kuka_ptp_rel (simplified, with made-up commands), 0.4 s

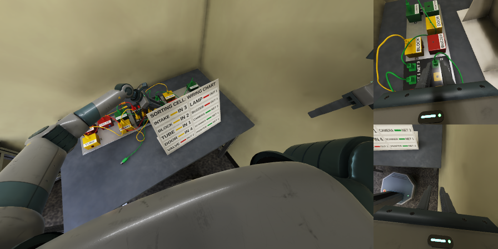R joints 106 127 -82 135 -83 97 4, 228 -583 1147, 25 2 -97, 8 -100 0, 28. L joints 59 20 -75 72 -97 53 -38, 702 -30 866, 12 -58 -81, -98 -19 0, 28. Torso joints 814. Base. Head -19 58. Camera 119 -25 1524, 49 -17 -85, -33 -95 0

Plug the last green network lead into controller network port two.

R: PTP_REL {A1 0.00, A2 0.01, A3 -0.05, A4 0.05, A5 -0.04, A6 -0.04, A7 0.03}
L: PTP_REL {A1 2.57, A2 4.15, A3 0.69, A4 7.10, A5 0.14, A6 2.77, A7 4.76}
